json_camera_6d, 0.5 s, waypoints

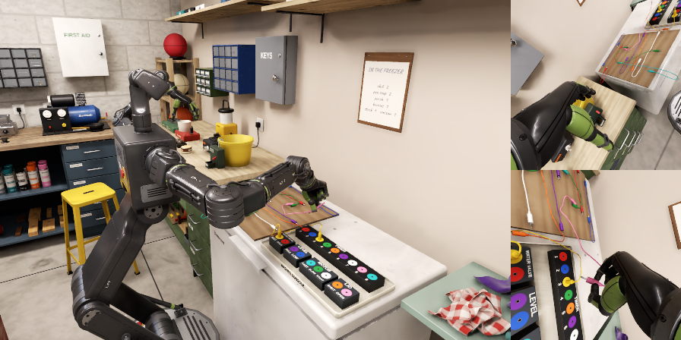R 215 139 1134, 37 91 20, 30 -31 90, 1, tips 18 35 106, 19 56 108, 7 45 63, -10 42 56, -22 41 51. L -355 -263 1645, -1 94 34, -100 -1 0, 96, tips 15 12 123, 21 -106 124, 4 -106 125, -13 -107 122, -28 -104 102. Base. Camera 686, 0 -94 -34
{"right": {"position": [0.215, 0.139, 1.134], "rotation": [-0.880, 0.270, 0.390, 0.302, -0.314, 0.900], "gripper": 0.001, "thumb": [0.018, 0.035, 0.106], "index": [0.019, 0.056, 0.108], "middle": [0.007, 0.045, 0.063], "ring": [-0.010, 0.042, 0.056], "little": [-0.022, 0.041, 0.051]}, "left": {"position": [-0.355, -0.263, 1.645], "rotation": [0.001, 0.340, -0.940, -1.000, -0.010, -0.005], "gripper": 0.096, "thumb": [0.015, 0.012, 0.123], "index": [0.021, -0.106, 0.124], "middle": [0.004, -0.106, 0.125], "ring": [-0.013, -0.107, 0.122], "little": [-0.028, -0.104, 0.102]}, "base": [0.000, 0.000, 0.000]}

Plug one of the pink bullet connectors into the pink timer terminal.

{"right": {"position": [0.327, 0.209, 0.999], "rotation": [-0.623, 0.403, 0.671, 0.625, -0.259, 0.736], "gripper": 0.000, "thumb": [0.019, 0.042, 0.103], "index": [0.020, 0.049, 0.104], "middle": [0.007, 0.045, 0.063], "ring": [-0.010, 0.042, 0.056], "little": [-0.021, 0.041, 0.051]}, "left": {"position": [-0.355, -0.263, 1.645], "rotation": [0.001, 0.340, -0.940, -1.000, -0.010, -0.004], "gripper": 0.096, "thumb": [0.015, 0.012, 0.123], "index": [0.021, -0.106, 0.124], "middle": [0.004, -0.106, 0.125], "ring": [-0.013, -0.107, 0.122], "little": [-0.028, -0.104, 0.102]}, "base": [0.000, 0.000, 0.000]}
